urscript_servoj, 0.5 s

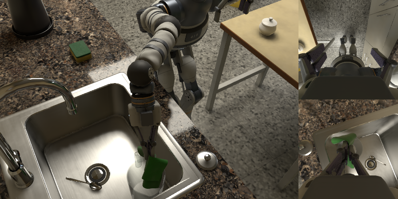R joints 142 10 -73 46 74 -68 -37, 590 -542 246, 52 -19 -83, -34 -94 0, 2. L joints 160 10 97 85 -43 -106 85, 281 -6 343, 0 0 -100, 0 -100 0, 120. Torso joints 377. Camera 950 -754 960, -56 33 -76, 50 86 1
servoj([2.4798, 0.1768, -1.2804, 0.8028, 1.2908, -1.1804, -0.6448]) # right
rq_move(251) # right
servoj([2.7939, 0.1779, 1.6901, 1.4840, -0.7523, -1.8444, 1.4784]) # left
rq_move(0) # left
set_torso([0.377])

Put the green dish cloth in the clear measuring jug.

servoj([2.4670, 0.1786, -1.2703, 0.7947, 1.3025, -1.1499, -0.6327]) # right
rq_move(255) # right
